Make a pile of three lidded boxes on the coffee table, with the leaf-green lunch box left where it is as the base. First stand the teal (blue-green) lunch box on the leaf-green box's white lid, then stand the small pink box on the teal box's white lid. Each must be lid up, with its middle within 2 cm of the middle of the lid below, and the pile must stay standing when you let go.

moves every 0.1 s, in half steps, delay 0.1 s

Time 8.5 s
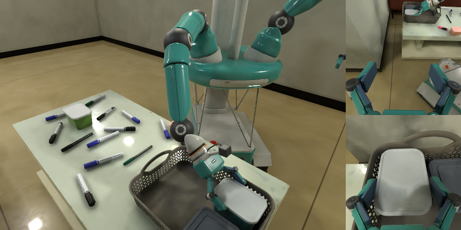C532 R545625335561556443432500427096e506543420 L672569433438550439429499571096e682476491

R509498491
hold
R500496500
R500496500500500500492
hold
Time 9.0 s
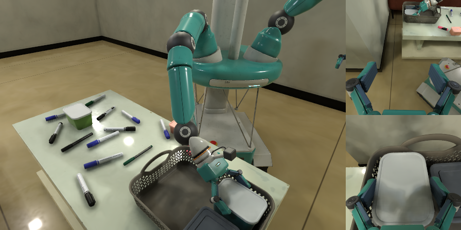C532 R546625333560556443431500427096e508544420 L672569433438550439429499571096e682476490

hold
hold
hold
hold
hold
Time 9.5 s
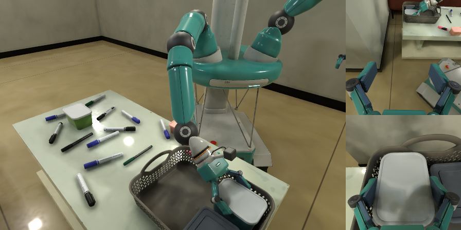C532 R546625333561556443431500427092e508544420 L672569433438550439429499571096e682476490

hold
R500474500
R499448503
R499428503
R499422503
